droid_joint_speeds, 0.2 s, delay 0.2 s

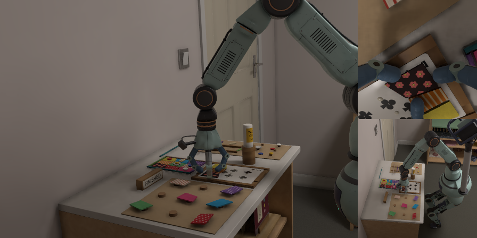R joints -14 24 111 -5 34 88, 418 107 810, 0 0 -100, 33 -94 0, 45, tips 0 -31 133, 25 15 132, -27 15 132. Torso joints 194. Base. Camera 51 1199 1253, 38 -90 -22, -93 -37 -7

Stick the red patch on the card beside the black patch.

[-0.13, -0.27, -0.04, -0.01, 0.32, 0.03, 0.67, 0.000, 0.000, 0.000, 0.005, 0.005, 0.000, 0.013, -0.001, -0.001, 0.000, 0.000, 0.000, 0.00]
